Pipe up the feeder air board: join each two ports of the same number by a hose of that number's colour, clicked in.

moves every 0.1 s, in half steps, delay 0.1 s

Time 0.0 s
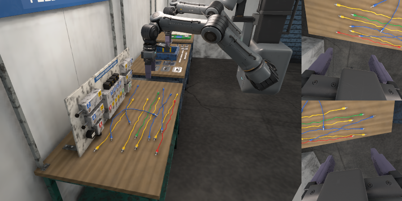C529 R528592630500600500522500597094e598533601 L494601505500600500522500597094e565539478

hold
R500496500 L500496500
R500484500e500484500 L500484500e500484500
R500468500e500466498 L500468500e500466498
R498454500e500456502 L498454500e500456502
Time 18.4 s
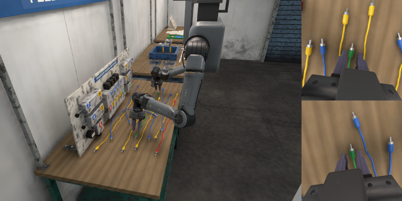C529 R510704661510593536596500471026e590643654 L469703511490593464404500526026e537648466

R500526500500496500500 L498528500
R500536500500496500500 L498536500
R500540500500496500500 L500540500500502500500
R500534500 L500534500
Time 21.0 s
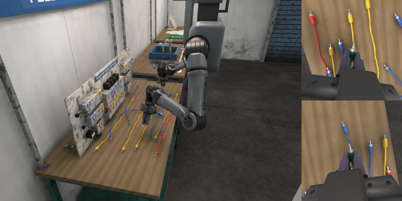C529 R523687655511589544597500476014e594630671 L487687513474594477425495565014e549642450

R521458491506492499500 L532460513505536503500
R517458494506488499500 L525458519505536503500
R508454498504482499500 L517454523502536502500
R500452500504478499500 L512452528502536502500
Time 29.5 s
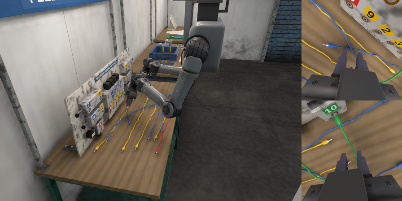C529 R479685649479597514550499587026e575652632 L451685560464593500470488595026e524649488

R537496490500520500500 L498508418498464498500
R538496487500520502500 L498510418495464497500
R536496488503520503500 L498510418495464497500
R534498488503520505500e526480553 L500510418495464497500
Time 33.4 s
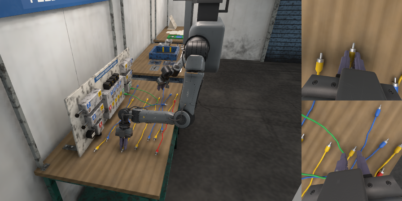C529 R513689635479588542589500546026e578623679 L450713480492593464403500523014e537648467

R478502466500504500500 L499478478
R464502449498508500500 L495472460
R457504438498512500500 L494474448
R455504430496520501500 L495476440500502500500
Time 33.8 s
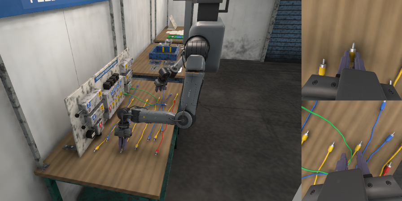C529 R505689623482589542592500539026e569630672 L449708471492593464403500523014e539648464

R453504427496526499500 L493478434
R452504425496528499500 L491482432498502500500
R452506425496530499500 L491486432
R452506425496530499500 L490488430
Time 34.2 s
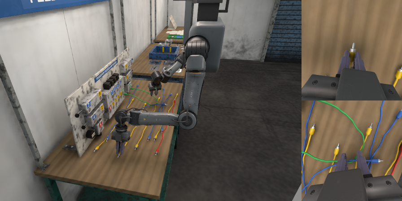C529 R494691606492590542599500517026e555640655 L448704456491593463403500524014e542647463

R452508425494528501500 L490488430498502500500
R452508425494528501500e471528406 L491488432
R455510426496530499500e481526398 L493492432498502500500
R457512426496528499500e472512402 L491492432
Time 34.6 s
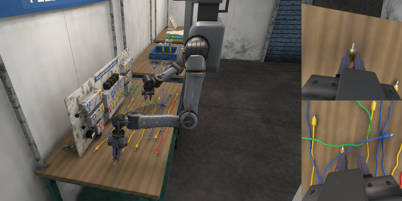C529 R484693590502592540600500495026e547645634 L446702441490592462403500526014e542647463

R453514427496526501500 L491492432
R454516432496520501500 L492494436
R460518439496514501500 L495496442
R471522455 L498498455
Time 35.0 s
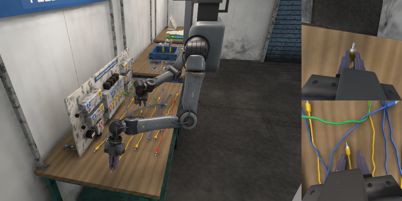C529 R476696577507593537598499482026e539644615 L444701429490592462403500526014e539647462

R482522473 L497498470
R493514489 L499500486
L501500496
R500500500500502500500
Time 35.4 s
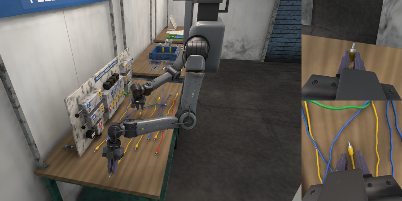C529 R473699573507593537598500481026e537643610 L444700425490592462403500526014e538647462

L500500500
R500500500
hold
R500502502500500500497
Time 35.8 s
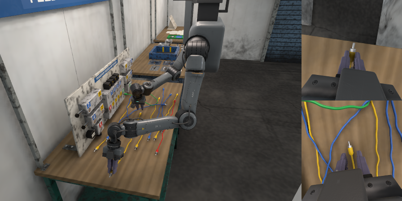C529 R473699573508593537598500480026e537643610 L444700424490592462403500526014e538647462

R499508504500498500500
R496518509
R496532511500498500500
R496542509500496500500
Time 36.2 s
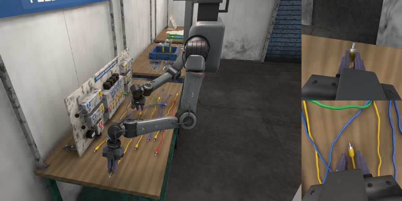C529 R473704575507593537598499482023e538643610 L444700425490592462403500526014e538647462

R497544507
R499540504
R498532502
R500524500
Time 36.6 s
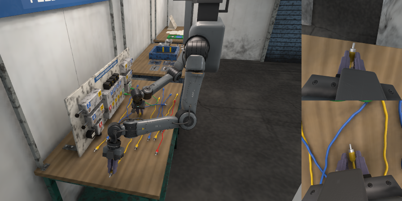C529 R472712576507592537598499482023e539644607 L444700425490592462403500526014e538647462

R500512498
R500504500
R500502500498498500477
hold
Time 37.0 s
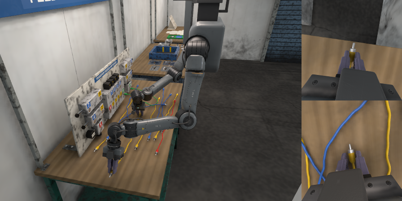C529 R472713576507593537599500483023e539644607 L444700425490592462403500526014e538647462

R500502500500500500500
hold
hold
R502502500500500500500
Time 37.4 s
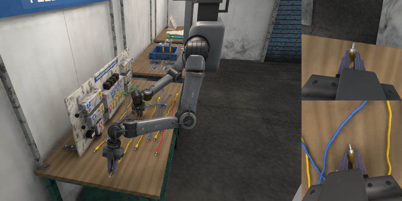C529 R472713576507593537599500483014e539644607 L444700425490592462403500526014e538647462

hold
hold
R502478500 L500478502
R500452500 L499454506500502500500
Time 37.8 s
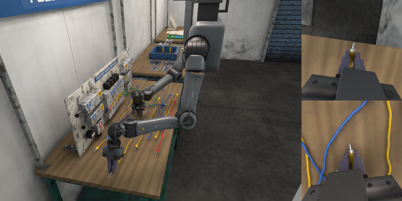C529 R472712576507593537599500483014e539644608 L444699425490592462403500526014e538647462

R495426505502494500500 L498434517500508500500
R492412510506486499500 L498422529500514500500
R493414516506476499500 L501424539500522500500
R494426520506470499500 L501436543500530500500
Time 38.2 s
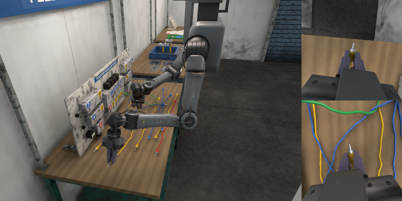C529 R471694578502592540600500494014e536642616 L443683431485592464407500536014e540647463

R497440521506466501500 L503448549500536498500
R495450524506464501500e506500538 L504454552500538498500
R496454526506464499500e522510526 L503458561502536500500
R496458530504464501500e526512525 L505462569502536500500e504516552
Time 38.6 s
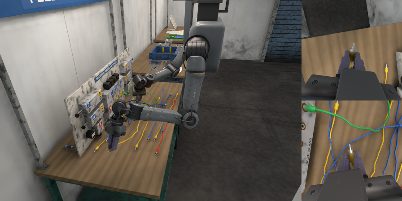C529 R470681584490590543597500524014e538643624 L445671444476592470422500563014e542650471

R497460533505464503500e522506534 L507464578500536498500e506514552
R496460538507464503500 L510466588500536500500e509510547
R497464542506466501500 L509470596500534500500e512510544
R500472543504468501500 L513474602502532500500e511508541
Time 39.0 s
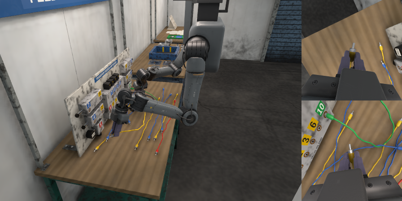C529 R470673592477588542587500549014e543644632 L447664464469592477442500582014e545653481

R500476543504470501500 L513478604502532500500e512506534
R499480541503472503500 L515484603500530498500e511504528
R499484541503474503500 L513486604500528498500e509502523
R500486543502474502500 L516488605502526500500e506500519
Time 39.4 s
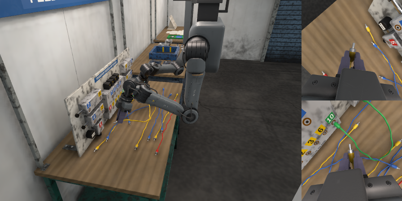C529 R469669600467586538576500565014e549644641 L450660484465592484459501591014e547653487

R499490541502474502500 L516492605502526500500e506502517
R501492541502476502500 L516494605502526500500e500502516
R501494541502476502500 L514494606502524500500e493500516
R499496541500476502500 L514496606500524500500e489500517
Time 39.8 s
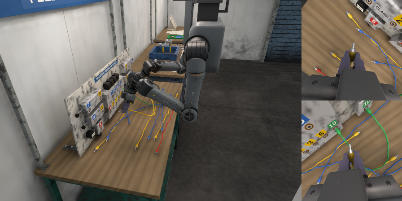C529 R470667609460585533563500578014e559645647 L453658507463592491478500597014e547654489

R499498541500476502500 L516498605500524500500e487500517
R501498539500476502500 L516500605502524498500e484500520
R501500539500474502500 L514500606502526498500e481498523
R499500539500474500500 L514500606502526500500e479498527
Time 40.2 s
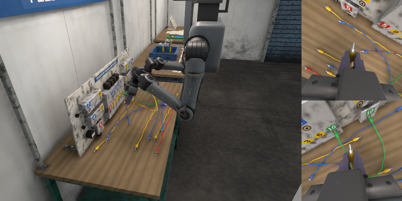C529 R470667620453585523544500590014e571647646 L457658534462593499499501600014e543653493

R499502539500476500500 L514502606502526500500e478498530
R497502540500476502500 L512504606500526500500e475496532
R495502542502478500500 L510506606500524500500
R494506544502482498500 L507508605502520500500
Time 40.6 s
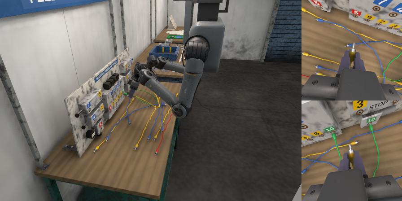C529 R469667627450585515530500596014e580652630 L460659554463593505515501599014e537652499

R491508543500486498500 L501514602502514500500
R489508541499492496500 L496524601502508500500
R482506539501496494500 L486540591
R477504536500500490500 L473556578
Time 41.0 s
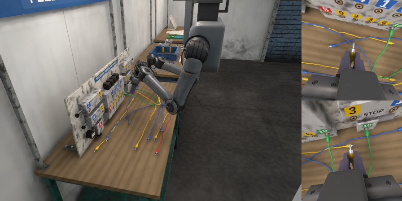C529 R466669636451587511522500597014e575654615 L459665576463593508522500598014e526649505

R473502527497500488500 L462572558
R471502519497500488500 L454580541
R470506513497500486500 L450580526
R468510511497500488500 L451572519
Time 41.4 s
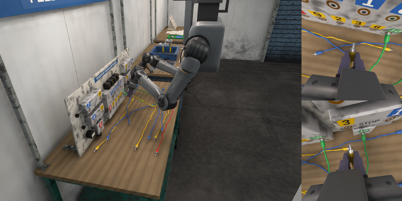C529 R460670641460591509522500598014e563652613 L449681586464593508522500598014e515645507

R467514509498500492500 L458556512
R475516506 L468536505
R486510503500502498500 L484518502
hold
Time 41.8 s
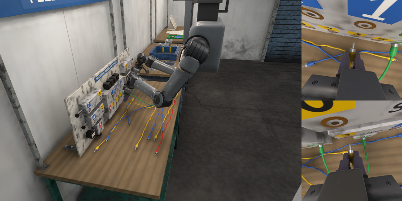C529 R455673643463593509523500597014e557651617 L443690588464593509522500598014e511642508

R500500500500500500500
hold
L498500500
R492500500 L492502502
R486500501 L486502503
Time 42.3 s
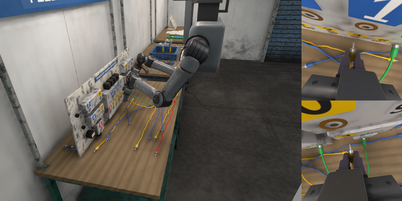C529 R454673643463593509523500597014e556651617 L442690588464593509522500598014e510642508

R484498504 L482500504
R486500503 L485498505
R486500503 L488500503
R486500503 L486500503
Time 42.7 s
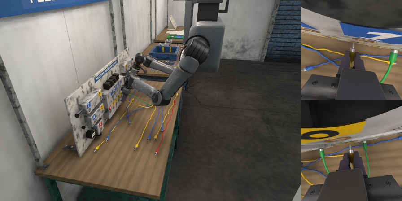C529 R451673643463593509523500597014e554650618 L439690589464593509522500598014e509641510

R482496502500500502500 L480498502500500502500
R476496503 L474494504
R472494504501498504500 L468492503501500504500
R468490505501498506500 L464488504
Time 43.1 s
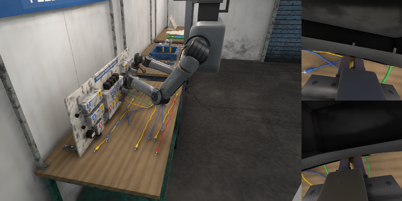C529 R449673644463593509522500597014e551649620 L437690590464593508522500597014e507639512

R464488504500500508500 L456486504504498507500
R458486505500500508500 L450484505
L454484504
hold
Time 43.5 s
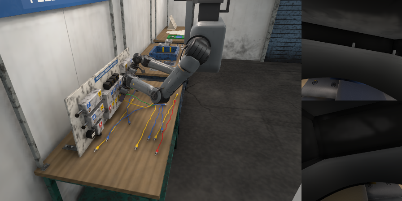C529 R447673644463593509523500597014e549648621 L435690590464593509523500597014e505638513

hold
R476488503 L467488501
R484492502501500504500 L478492501501498506500
R494496499500500502500 L490496500501498504500
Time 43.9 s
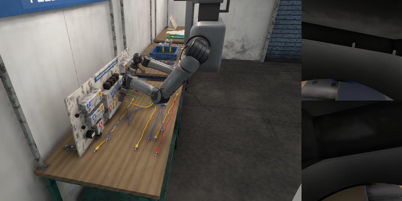C529 R447673644463593509523500597014e550648620 L435690590464593509523500597014e506639512

R500500498500500500500 L500500500500500502500
R503500497 L504500499
R505500497500500500512 L506500499498500500512
L504500499
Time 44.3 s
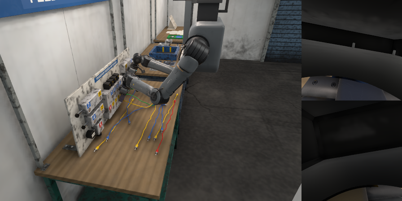C529 R447673644463593509523500597014e551649620 L435690590464593508522500597014e507639512

R503500497 L502500500500500500500
hold
hold
R500500500
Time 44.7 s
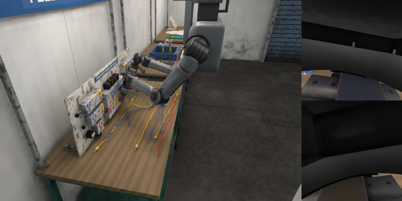C529 R448673644463593509523500597026e551649620 L436690590464593509523500597026e507639512

hold
hold
hold
R514488497 L513484495
R531472493 L526466488
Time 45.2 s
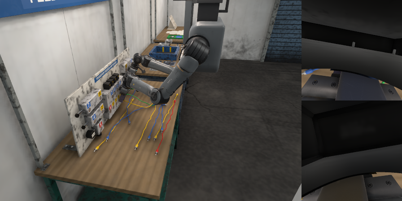C529 R449672644463593509523500597026e552649619 L437689590464593509523500597026e508640511

R551462489500502500500 L536456467500496500500
R564460485500506500500 L533456445498490502500
R571472486500514500500 L515478429498480502500
R571486488500522502500 L494500421498470502503
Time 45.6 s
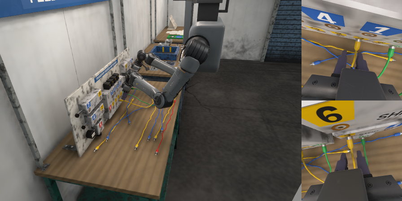C529 R462664641463592511528500596026e560652614 L443681579462592505515500599026e514645504

R564500492502526502500e566512520 L485510425499464504500
R556508493502526502500e564508531 L485512434497464505500
R552512494502524502500 L484512438497464503500
R552516494502524502500 L484510440499464504500
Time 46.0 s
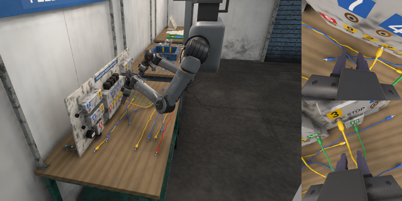C529 R475665639465591520546499589026e575654620 L439683564460591493488502599029e513645494

R552518494500526502500 L486512440499464504500
R552518492500526502500 L486512438497464505500
R550518493502524502500 L486512438497464505500
R550520495502524502500 L486510440499464504500
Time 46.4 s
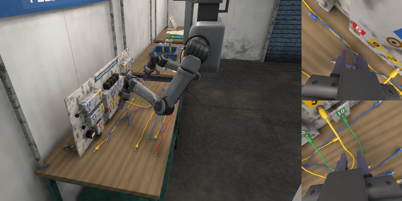C529 R486669638468590528562498578026e587651633 L436686550460590481461502592029e511644487

R552520496500526502500 L484510440498464502500
R552520494500526502500 L484512440498464502500
R550520495501526504500 L482512438499464504500
R550522495501526504500 L482512440497464505500
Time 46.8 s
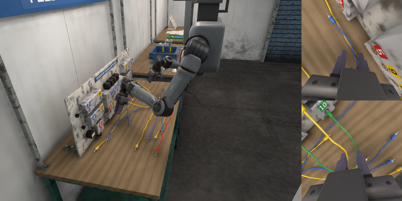C529 R498673637472589535576499565026e596645647 L433688537464588470437501578029e510642483

R552524494502526502500 L480514441497464505500
R552528492502524502500 L478516439499466504500
R548542493500522502500 L475526434498470502500
R544554494500518500500 L474538438498476502500
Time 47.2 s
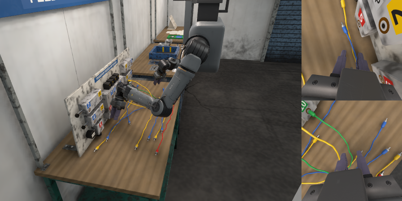C529 R509680635477588541587500550026e599638659 L428693523471587460419500559029e508641481

R530552495500510500500 L478542458498486502500
R512540497 L487536480
R504522501 L497522495500500500500
hold
